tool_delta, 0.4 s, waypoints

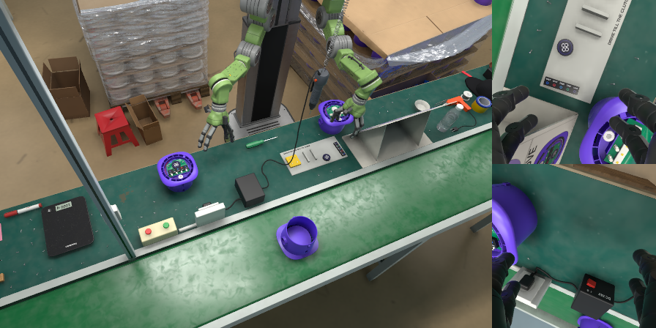R -30 1265 917, -4 89 -45, 75 32 58, 126, tips 18 -74 147, 18 74 147, -18 74 147, -18 -74 147. L 537 1249 1025, -13 98 -13, -67 1 74, 99, tips 18 57 147, 18 -58 146, -18 -51 147, -18 51 146. Base. Camera 1400, 6 84 54, 100 -8 0

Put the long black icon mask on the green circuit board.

R500500500500500500500i500500500r500500500 L512476555493498532501t500500500i500501500m500500500r500499500
